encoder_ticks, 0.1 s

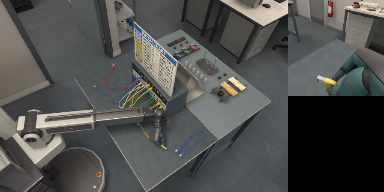R joints 36 82 276 -46 -94 150, 556 -576 64, 6 -53 -84, -99 -11 -1, 0, tips 17 39 123, 16 61 122, 7 32 70, -8 29 64, -17 31 56. Torso joints 704. Base. Camera 49 -868 1400, 44 40 -80, 67 -74 0
2462,2987,276,1522,983,3760,0,17,39,123,16,61,122,7,32,70,-8,29,64,-17,31,56,704,0,0,2048

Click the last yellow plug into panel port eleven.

2458,2946,267,1503,1073,3723,0,19,53,117,18,49,119,7,32,70,-8,29,63,-17,31,57,704,0,0,2048
